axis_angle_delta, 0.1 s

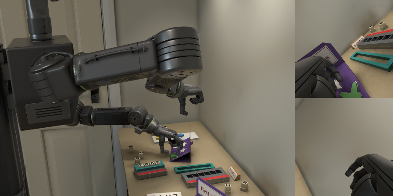R 507 -52 1052, 35 13 -93, 87 31 37, 40, tips 13 3 97, 13 76 98, 5 37 62, -9 34 56, -18 33 50. L 486 89 829, 19 -27 -94, -84 45 -30, 21, tips 14 -16 91, 14 -63 92, 5 -37 61, -9 -34 52, -18 -33 48. Base. Camera 59 -1019 1408, 27 92 -28, 95 -30 -4

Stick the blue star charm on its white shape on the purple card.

right position: 0.0 0.0 0.0; gripper: 4.0; thumb: 0.0 0.0 0.1; index: 0.0 0.0 0.0; middle: 0.0 0.0 0.0; ring: 0.0 0.0 0.0; little: 0.0 0.0 0.0
left position: -0.2 0.2 0.7; gripper: 2.1; thumb: 0.0 0.0 0.0; index: 0.0 0.0 0.0; middle: 0.0 0.0 0.1; ring: 0.0 0.0 0.1; little: 0.0 0.0 0.1
base: 0.0 0.0 0.0
